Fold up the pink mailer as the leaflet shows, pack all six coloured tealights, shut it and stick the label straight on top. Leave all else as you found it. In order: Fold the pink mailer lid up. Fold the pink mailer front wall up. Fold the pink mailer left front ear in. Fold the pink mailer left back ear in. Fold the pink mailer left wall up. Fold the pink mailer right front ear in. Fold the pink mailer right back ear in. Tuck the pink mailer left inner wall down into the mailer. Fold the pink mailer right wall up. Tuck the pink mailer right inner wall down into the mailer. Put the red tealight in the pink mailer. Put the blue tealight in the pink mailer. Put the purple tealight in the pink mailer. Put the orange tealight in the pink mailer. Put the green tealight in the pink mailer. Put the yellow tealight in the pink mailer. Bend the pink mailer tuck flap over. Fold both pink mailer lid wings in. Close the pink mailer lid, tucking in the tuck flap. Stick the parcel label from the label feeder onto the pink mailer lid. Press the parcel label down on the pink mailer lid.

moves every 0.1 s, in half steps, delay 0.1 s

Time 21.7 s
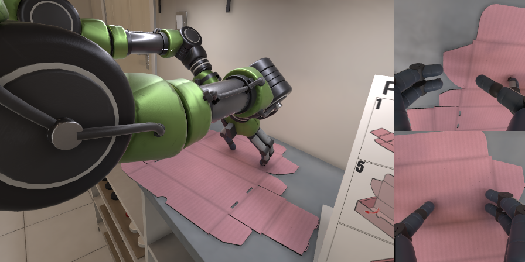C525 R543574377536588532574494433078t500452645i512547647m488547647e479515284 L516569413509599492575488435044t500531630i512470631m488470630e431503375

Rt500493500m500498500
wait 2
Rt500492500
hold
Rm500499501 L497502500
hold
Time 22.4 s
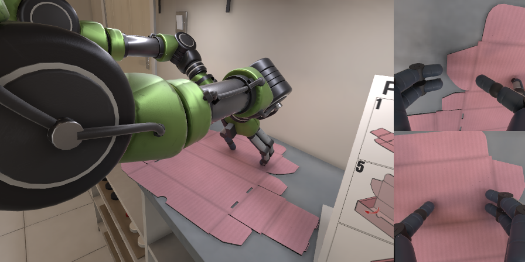C525 R543574377536588532574494433078t500452645i512547647m488547646e479515284 L514571414512599490575485436044t500531630i512470631m488470630e429504377

hold
L500514503505500506500
Rt500492500 L503528502510502510500
L504536501510502510500
L503538500
L500536500
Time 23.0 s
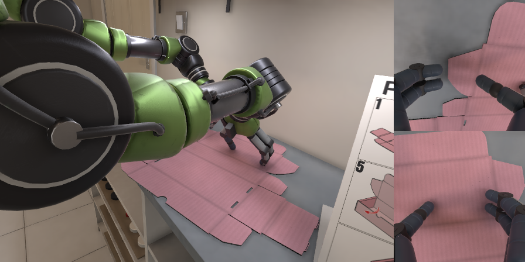C525 R543574377536588532574494433079t500451645i512547647m488547647e479515284 L515575414507600494575490435044t500531630i512470631m488470630e431502377

Rt500492500 L497534500
L497522500
hold
Rm500500501
Rm500500501
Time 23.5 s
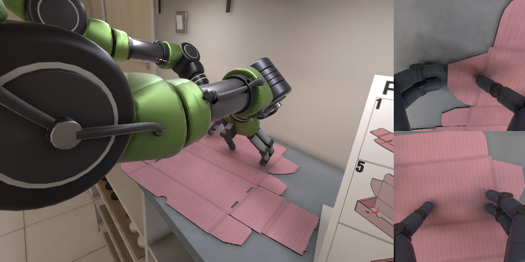C525 R543574377536588532574494433079t500451645i512547647m488547647e479515284 L515580414507600494575491434044t500531630i512470630m488470630e433500378

Rm500501500 Li500499501
Rm500501500 Lm500499501
L498506499
Rt500493500 L504506495
L509504492
L511504489t500501500i500499501m500499501
Rt500493500 L513506487i500499501
L513506487
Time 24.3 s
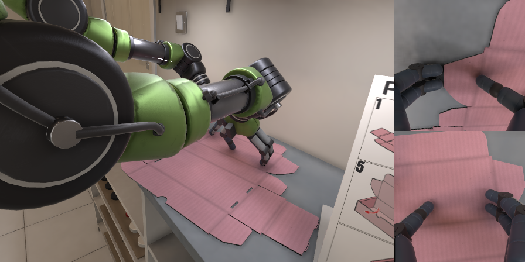C525 R543574377536588532574494433079t500451646i512547647m488548647e479515284 L516579414506600495575492434045t500532630i512469630m488469630e434499378

L511506486
L510506487
L509504489t500499500i500502501m500502501
Rm500499500 L506498489i500504501
L507488488i500505501m500505501
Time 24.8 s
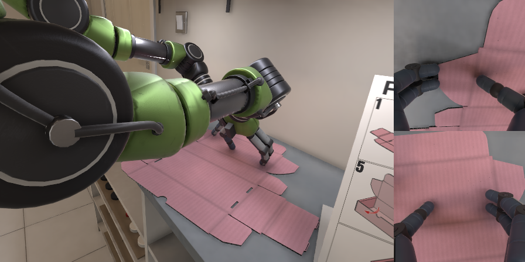C525 R543574378536588532574494433079t500452646i512547647m488548647e479515284 L517579413506600495575492435050t500532630i512465631m488465631e435498378

L510482487i500506500m500506500
L511474486i500508499m500508499
L514472485i500509498m500509498
L516472482i500511497m500511497
Rm500498500 L519474479i500512497m500512497
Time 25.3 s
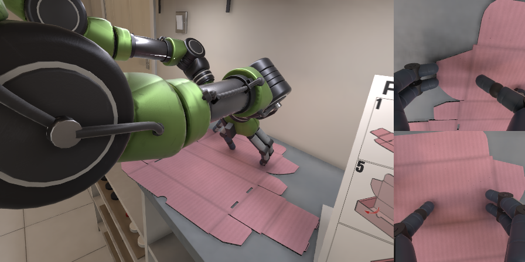C525 R543574378536588532574495433079t500452646i512547647m488549646e479515284 L518575412506600495575492435051t500531630i512463633m488463633e434500376

Rt500492499 L523476477500500500500i500513496m500513496
L525480474505500506500i500513496m500513496
Rm500497500 L526480472509500512500i500514496m500514496
L518470476509500512500i500514496m500514496
Rm500496500 L505464486m500514497
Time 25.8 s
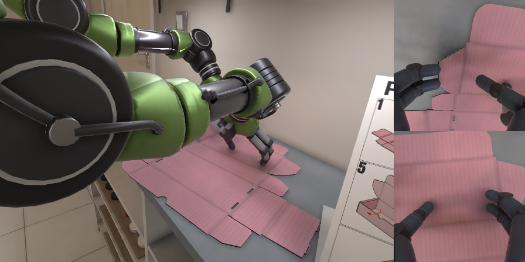C525 R543574378536588532574494433080t500451645i512547647m488549646e479515284 L521570409502600498576497435046t500531630i512468630m488468630e436499374

L485476506497500498500i500510498
Rm500497501 L465488529490500490500i500498501m500498501
L455514539485500483500i500493502m500492502
Rt500497501 L456532537483500479500i500491503
Rt500497501 L471532525485500483500m500494502
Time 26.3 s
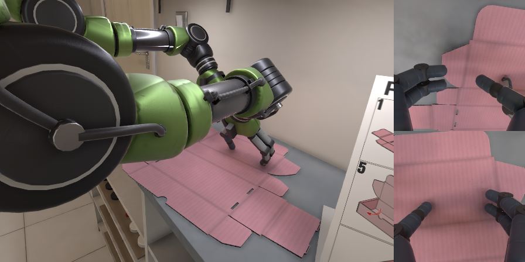C525 R543574377536588532573494432081t500449645i512547647m488547646e479515284 L518568412506600495575492434040t500531630i512474629m488474629e433502374

Rt500497501m500498501 Li500497501m500497501
hold
hold
hold
Rt500497500m500497501 L503526500495502494500
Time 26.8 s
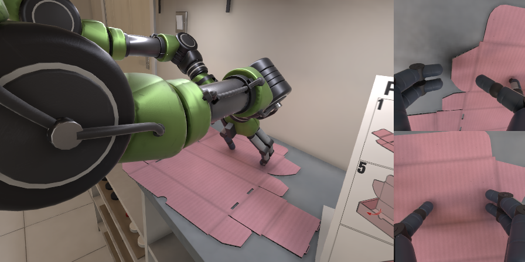C525 R543574377536588532574495433080t500450646i512547647m488548647e479515284 L515571414512599489575484435044t500531630i512470631m488470631e430503377

L506546499490504487500
L503546500488502486500
Rt500497500m500496500
Rt500497500 L500512500
hold
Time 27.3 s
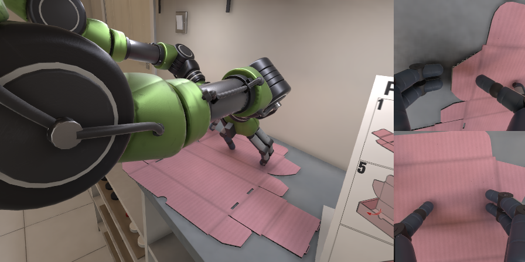C525 R543574378536588532574494433080t500451646i512547647m488548647e478515284 L516577414518597484572476435044t500531630i512470631m488470631e432500380

hold
Rt500498500
Lt500496500i500504500m500504500
Rm500495500 L502498497504500498500t500495500i500505500m500505500
L506498492508500496500t500495500i500505500m500505500
L509498489510500493500t500495500i500505500m500505500
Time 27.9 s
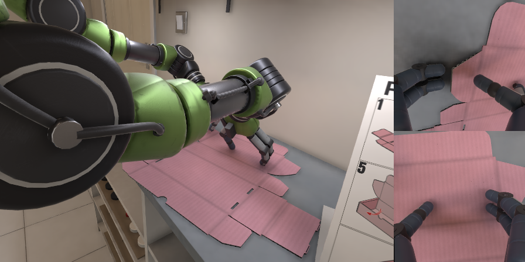C525 R543574378536588532574494433080t500451645i512547647m488548646e479515284 L517577414519597485572476435037t500528630i512473631m488473631e431500380

Rm500495501 L510498487512500491500t500495500i500505500m500505500
Rt500499501 L510498490512500491500t500495500i500505500m500505500
Rm500495501 L510498490513500493500t500495500i500505500m500505500
L510498490513500493500t500495500i500505500m500505500
Rm500494500 L511496489512500491500t500495500i500500499m500505500
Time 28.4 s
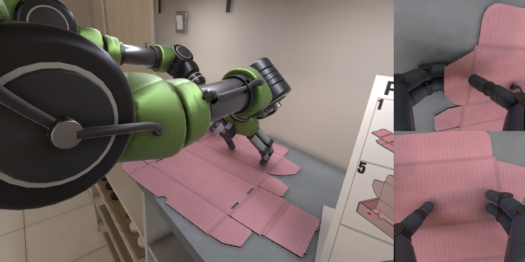C525 R543574378536588532574494433080t500451646i512547647m488549647e479515284 L519577412524597493571478433023t500520629i512480631m488480631e428505375

L511496489512500491500t500495500m500505500
L510496490512500491500t500495500m500505500
L510498490512500491500t500495500m500500499
Rt500499500 L510498490512500491500t500495500m500499499
L507498490509500495500t500495500
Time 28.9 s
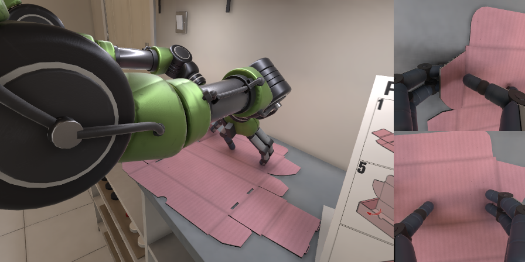C525 R543574378536588532574495433080t500451646i512547647m488548647e479515284 L521577410529596500570479432014t500513629i512479630m488484631e425509371

Rm500494500 Lt500495500
L502500497t500495500i500500501
Lt500499498i500502499m500502499
Rm500494501 Lt500494494i500507497m500507497
Lt500489490i500512494m500512494
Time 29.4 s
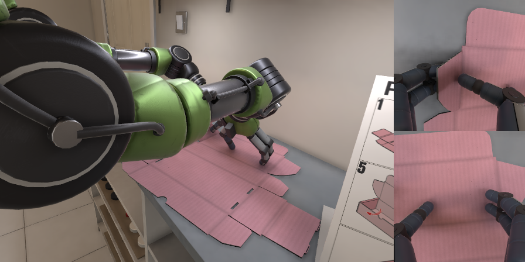C525 R543574378536588532574494433080t500451645i512547647m488548646e479515284 L522577409531595504570480431009t500507628i512478630m488483630e424511369

Lt500486488i500515493m500514492
Rt500500501 Lt500491493i500511495m500511494
Lt500489493i500511496m500512495
hold
hold
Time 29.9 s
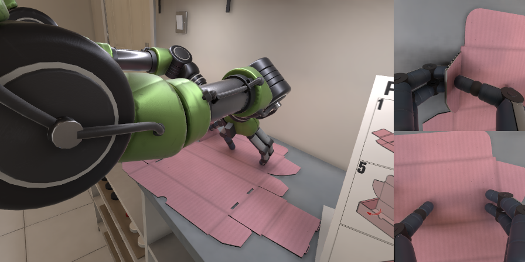C525 R543574378536588532574494433079t500451646i512547647m488547647e479515284 L522576409531595503570480431000t500502624i512485628m488488628e424511369

R495494496 Lt500488492i500511495m500512494
R489474491497500498500 L498502499t500487491
R464472468502502491500 L500502490501504498500
R437474441511504483500m500501499 L501502478501510498500
R409488415515506477500t500501499m500504499 L501502466501514498500
R398494404518506473500m500505499 L502502458502516501500
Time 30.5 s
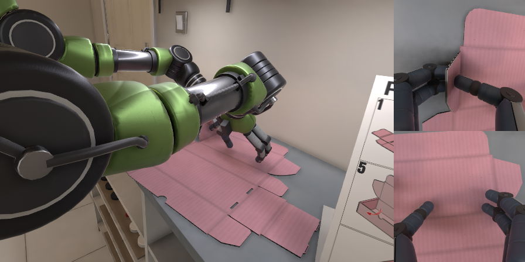C525 R539571374539586532573492432077t500451646i512547647m488543647e473519278 L522576409532595503568479430000t500501625i512485629m488488629e424511368

R394496401519506472500 L503502457502516501500
R396498402519506472500m500502500 L505504458502516501500
R398500404519506472500 L506504459500516500500
R398500404520506470500 L505504461500514500500
R396500402520506470500 L503504460500514500500
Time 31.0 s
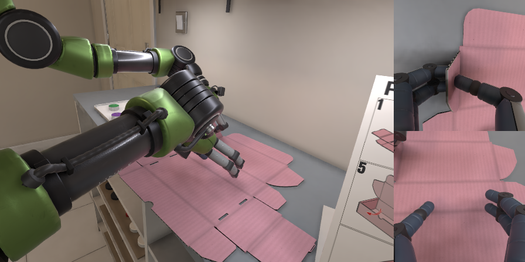C525 R520571356555573540568488428078t500452645i512547647m488547646e449528251 L523576401532595500561480423000t500501625i512485629m488488629e425511366

R401500406519504472500 L502504461500514500500
R428498430513504480500 L500504470
R459498458509502489500
hold
hold
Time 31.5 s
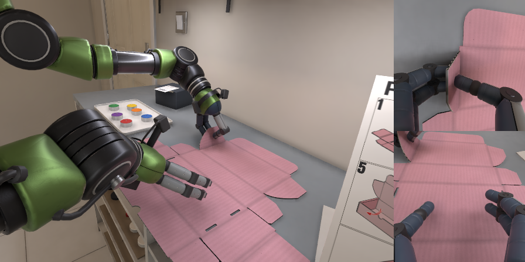C525 R503570340567559546564486424078t500452645i512547647m488547646e435525227 L524576395532595497555479419000t500501625i512485629m488488629e425512365

hold
hold
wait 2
R500502500
hold
hold
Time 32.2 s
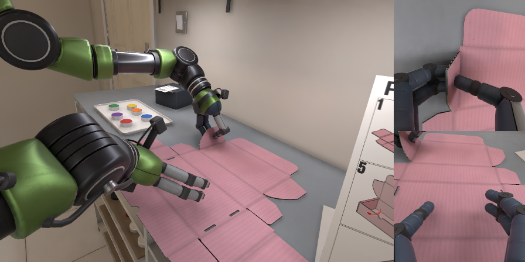C525 R503570340567558546564486424078t500452645i512547647m488547646e434525226 L524576395532595497554479419000t500501625i512485629m488488629e425512365

hold
hold
R500494500
R500484500e502486501 L500506497e508480503
R500472500e502472501 Le511464506
R498464499e502462501 Le514452505
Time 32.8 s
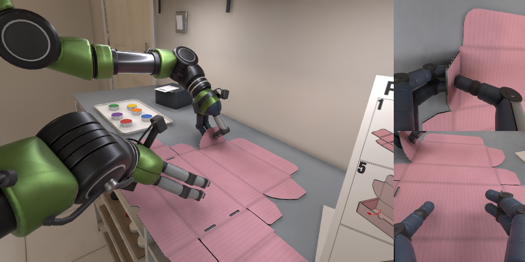C525 R503569340567558546564486424078t500452645i512547647m488547646e434524226 L524576395532595497555479419000t500501625i512485629m488488629e425511365

R498462499e502460501 L498504499e514446508
R498464499e500462500 Le514450508
R498470499e502470501
R498480499
hold
